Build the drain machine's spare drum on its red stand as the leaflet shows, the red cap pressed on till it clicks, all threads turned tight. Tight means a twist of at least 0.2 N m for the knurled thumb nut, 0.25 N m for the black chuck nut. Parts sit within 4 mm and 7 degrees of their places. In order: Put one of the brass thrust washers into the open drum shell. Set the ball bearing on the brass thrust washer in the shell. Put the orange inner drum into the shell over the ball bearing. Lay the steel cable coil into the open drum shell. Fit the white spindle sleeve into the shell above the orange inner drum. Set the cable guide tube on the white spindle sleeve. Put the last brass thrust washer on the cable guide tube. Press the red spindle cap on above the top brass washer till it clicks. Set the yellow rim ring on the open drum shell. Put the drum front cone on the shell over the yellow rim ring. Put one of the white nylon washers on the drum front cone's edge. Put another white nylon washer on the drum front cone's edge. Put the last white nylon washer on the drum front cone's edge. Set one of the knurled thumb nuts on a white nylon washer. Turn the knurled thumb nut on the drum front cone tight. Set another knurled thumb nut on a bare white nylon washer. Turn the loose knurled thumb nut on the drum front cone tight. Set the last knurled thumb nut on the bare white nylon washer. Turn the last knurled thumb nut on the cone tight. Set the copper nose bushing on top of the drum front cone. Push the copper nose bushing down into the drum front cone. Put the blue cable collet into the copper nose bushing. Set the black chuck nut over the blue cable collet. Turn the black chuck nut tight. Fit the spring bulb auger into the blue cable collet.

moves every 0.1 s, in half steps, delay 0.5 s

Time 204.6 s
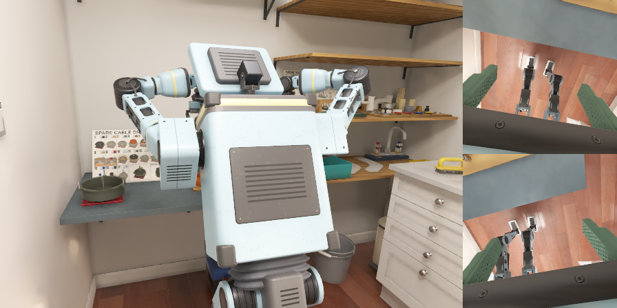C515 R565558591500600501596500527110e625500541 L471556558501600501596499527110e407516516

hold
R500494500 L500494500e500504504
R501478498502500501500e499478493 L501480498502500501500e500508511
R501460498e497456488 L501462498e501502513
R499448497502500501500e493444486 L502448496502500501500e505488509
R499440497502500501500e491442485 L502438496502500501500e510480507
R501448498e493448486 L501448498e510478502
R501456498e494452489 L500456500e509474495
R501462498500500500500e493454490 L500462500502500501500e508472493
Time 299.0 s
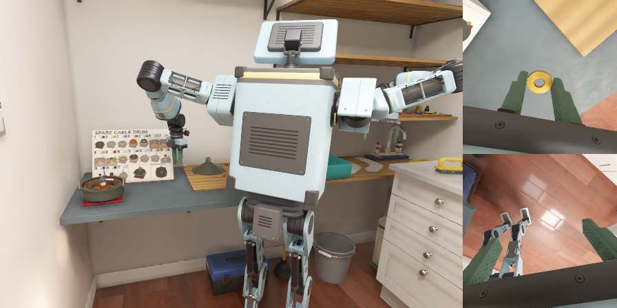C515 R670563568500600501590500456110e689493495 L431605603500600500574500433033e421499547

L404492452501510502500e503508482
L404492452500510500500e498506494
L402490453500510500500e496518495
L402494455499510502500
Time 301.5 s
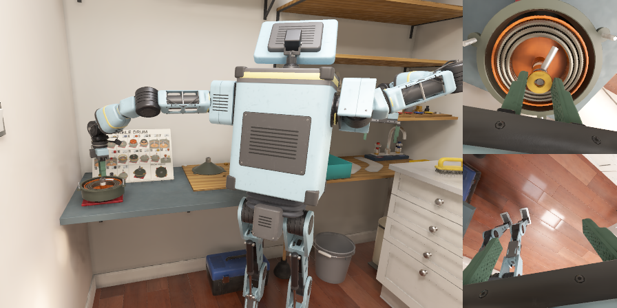C515 R670563568500600501590500456110e689493495 L354611566500600500556500417033e419525537

L501510502
hold
L500500500
hold
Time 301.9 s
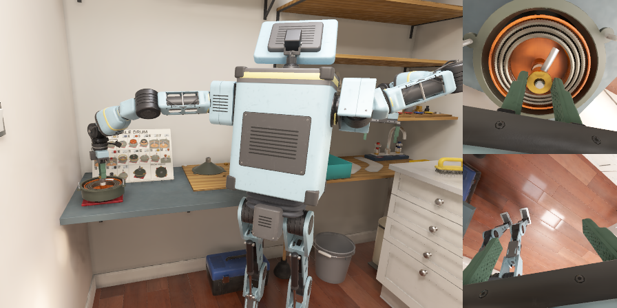C515 R670563568500600501590500456110e689493495 L354614566500600500556500417033e418527538

hold
hold
hold
hold
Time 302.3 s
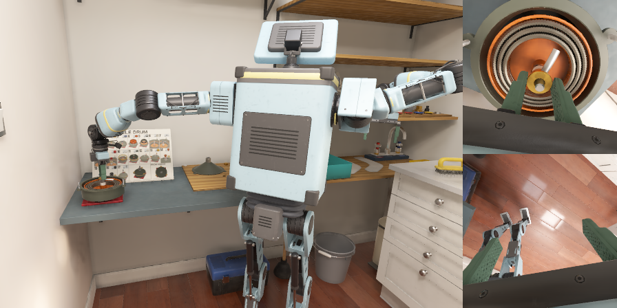C515 R670563568500600501590500456110e689493495 L354615566500600500557500418033e418528538

L501500502500500500511
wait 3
L499498498
L502482499
L507466502
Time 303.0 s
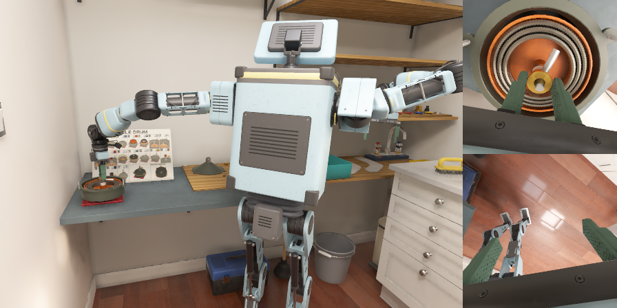C515 R670563568500600501590500456110e689493495 L354615566500600500557500418038e418528538

L529452512500502500500
L553448523
L576458535
L593474543502502499500
L600488547501504498500e515442489
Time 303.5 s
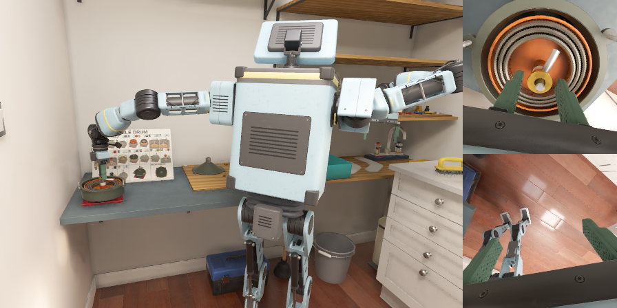C515 R670563568500600501590500456110e689493495 L354613566500600500556500417044e418526537

L600496547e511434515
L600502547499502498500e508438527
L600506547500504500500
L603508548
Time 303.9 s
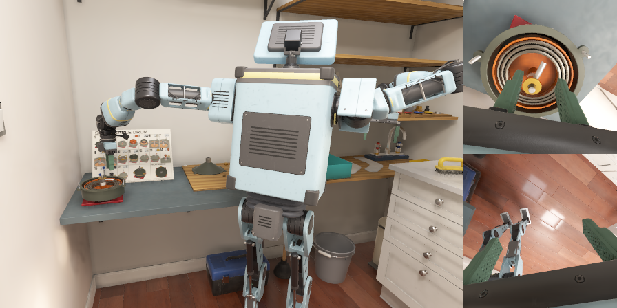C515 R670563568500600501590500456110e689493495 L364603571499600500556500417044e421514531

L600508547501504498500
L599506545
L598506547499504498500
L601508549500504500500
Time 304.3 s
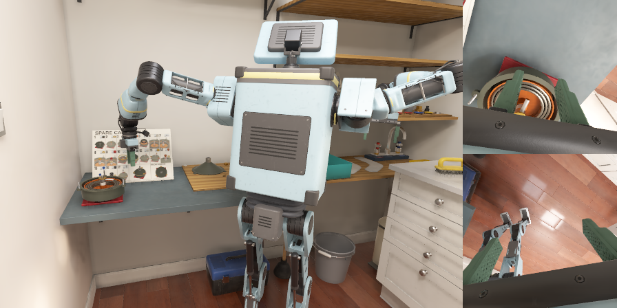C515 R670563568500600500590500456110e689493495 L386602581499600500554500416044e424500533

L600508547500504500500
L600506547499504498500e490508549
L598506547499504498500e486520548
L598508547500504500500e485528553
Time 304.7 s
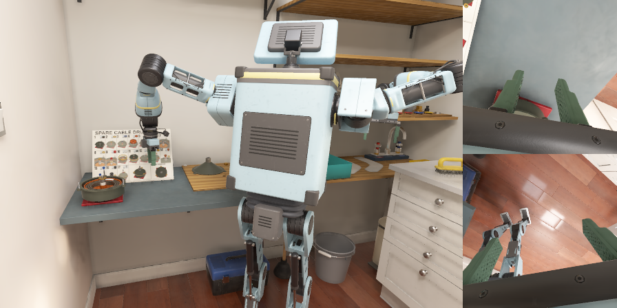C515 R670563568500600501590500456110e689493495 L408603591500600500551500414044e424493540

L598508547500504500500e485536559
L601508549500504500500e485544567
L598506547502504499500e488550571
L598508545500504500500e492558578
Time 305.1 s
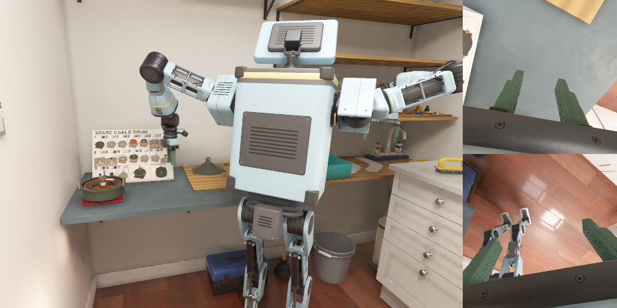C515 R670563568500600501590500456110e689493495 L429605601500600500548500412044e423492551

L600508547500504500500
L601508549500504500500
L601506549500504500500
L598508547500504500500
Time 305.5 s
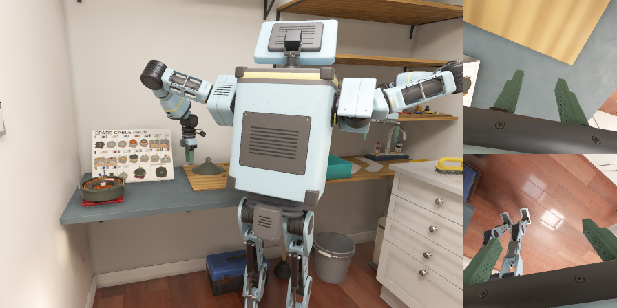C515 R670563568500600501590500456110e689493495 L451607612500600500545500411044e420500564

L598508547500504500500
L598508547500504500500
L600508547500504500500
L600508547502506499500
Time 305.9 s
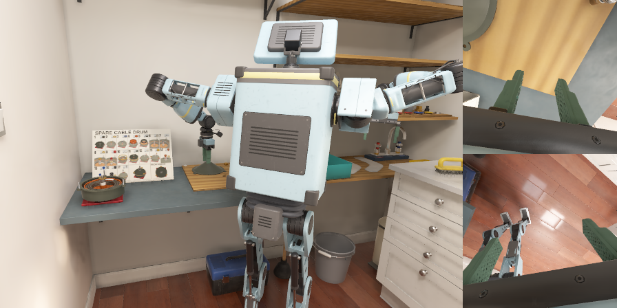C515 R670563568500600501590500456110e689493495 L472608622499600500543500410044e420513583

L598508547
L601506549500504500500e581548574
L601506549500504500500
L601508549502504499500
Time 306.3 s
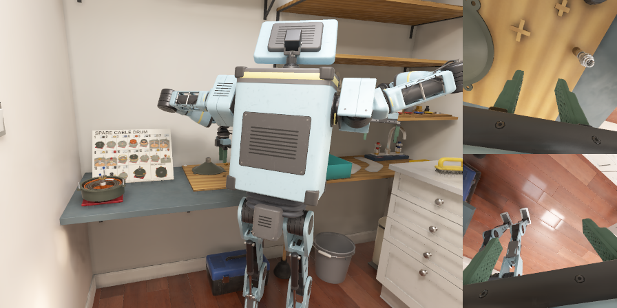C515 R670563568500600501590500456110e689493495 L494610632499600500540500408044e428529603

L600508547502504499500
L598508547502504499500
L598508547500504500500
L598510547500504500500
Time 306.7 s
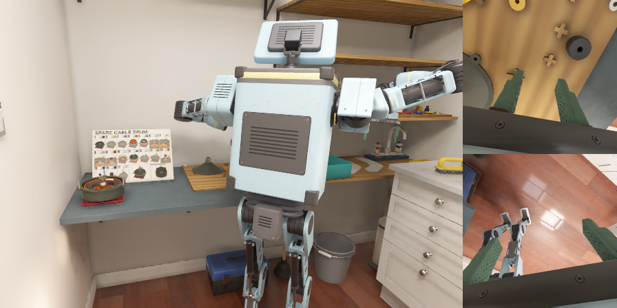C515 R670563568500600501590500456110e689493495 L516611642500600500537500407044e444543619

L600514547502504499500e604510527
L598522547e606508520
L593528545502502499500
L578540537
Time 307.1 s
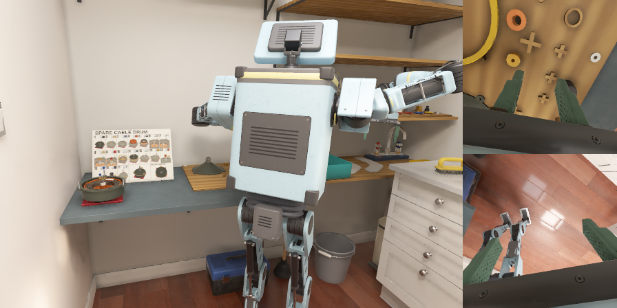C515 R670563568500600501590500456110e689493495 L537613652500600500535500406044e464550631

L557544529502502499500
L532544517
L511534509
L501518504
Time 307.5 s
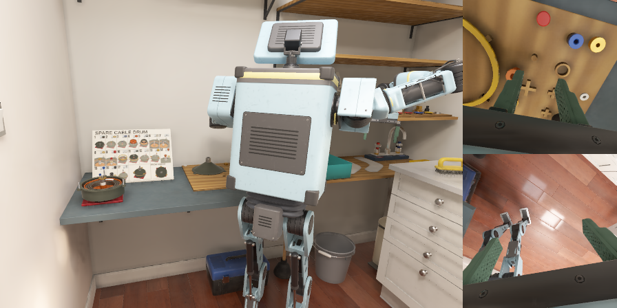C515 R670563568500600501590500456110e689493495 L559616662500600500532500405044e487553637

hold
hold
hold
L498514501500500500492
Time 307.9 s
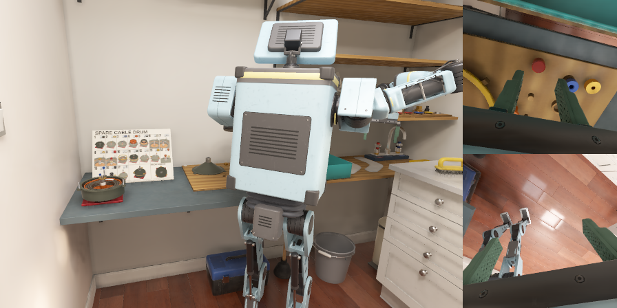C515 R670563568500600501590500456110e689493495 L572625668499600499531500405044e504557636

L499526502
L501532502
L501532502
L500528500
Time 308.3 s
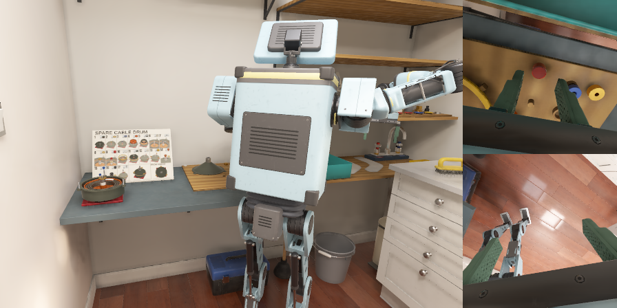C515 R670563568500600501590500456110e689493495 L572627669500600500531500405044e504558636

L500518500
L500508500
hold
hold
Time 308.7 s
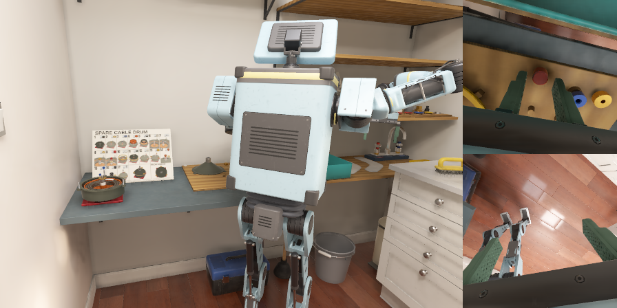C515 R670563568500600501590500456110e689493495 L572632669500600500531500405036e505560635

L500500500500500500473
hold
hold
hold
